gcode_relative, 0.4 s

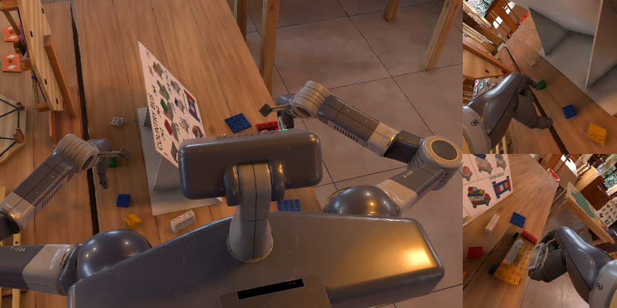R 559 -232 133, 0 0 -100, 100 2 0, 39, tips 15 9 124, 16 81 125, 6 45 63, -10 42 56, -22 42 51. L 523 258 112, 0 0 -100, -98 18 0, 48, tips 15 -3 124, 15 -90 125, 6 -43 74, -10 -40 66, -21 -39 59. Base. Camera -319 101 1129, 63 -13 -77, -21 -98 0

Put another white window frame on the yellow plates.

T1 G91 G1 X0.3 Y0.0 Z-17.5 A0.5 B-0.1 C-1.0 S24.0
T1 M100 (thumb) 1.0 0.3 0.1
T2 G91 G1 X0.0 Y0.0 Z0.0 A0.0 B0.0 C0.0 S48.8
